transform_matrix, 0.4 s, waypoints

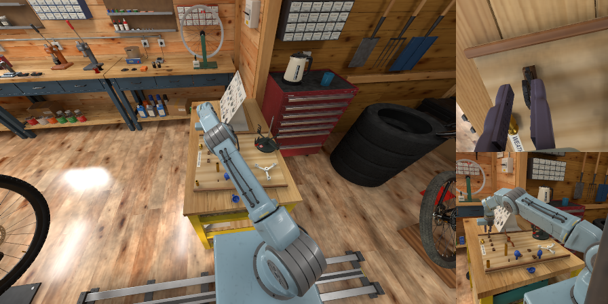R 776 209 66, 21 -1 -98, -6 -100 0, 20. Base. Camera 18 176 709, 67 -8 -74, -11 -99 0
matrix: 0.975 -0.059 0.212 0.776 -0.057 -0.998 -0.014 0.209 0.212 0.001 -0.977 0.066; gripper: 0.020
base: 0.000 0.000 0.000

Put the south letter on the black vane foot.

matrix: 0.975 -0.059 0.213 0.778 -0.058 -0.998 -0.014 0.211 0.213 0.001 -0.977 0.058
